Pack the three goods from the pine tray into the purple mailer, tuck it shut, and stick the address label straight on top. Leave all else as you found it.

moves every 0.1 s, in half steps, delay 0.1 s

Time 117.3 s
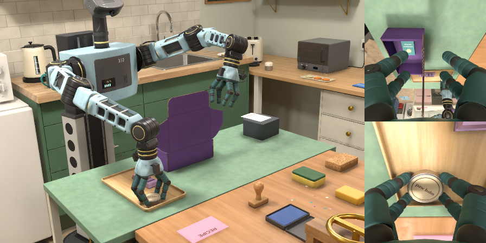C519 R471662542503600496580500560040t519472631i519529631m481529631r481472631e409587589 L534612635473594480560500420050t519533631i519467631m481467631r481533631e513561714

R495436506499498498500
R486416525499490498500r500516496
R474414546500478500500e437434477
R462430571500466500500e421436475
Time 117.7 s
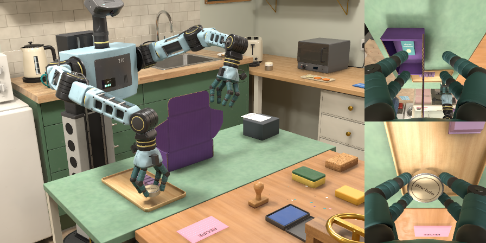C519 R471653544504600495579500562040t519472631i519529631m481529631r481472631e406583587 L534613635472594480560500420050t519533631i519467631m481467631r481533631e513561714

R452446588503458500500e414444480
R447458597503452500500
R445464601503450500500
R447466602501448502500
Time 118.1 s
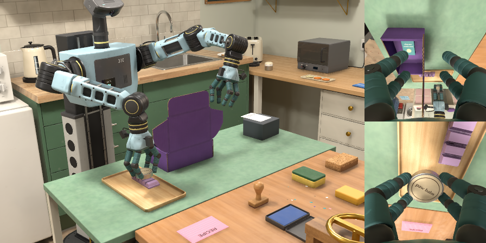C519 R464644556505600496563500578040t519472631i519529631m481529631r481472631e392573583 L534612635472594480560500420050t519533631i519467631m481467631r481533631e513562714

R450470605501450502500
R454476607502450503500
R455482609504450502500
R459488611504448502500
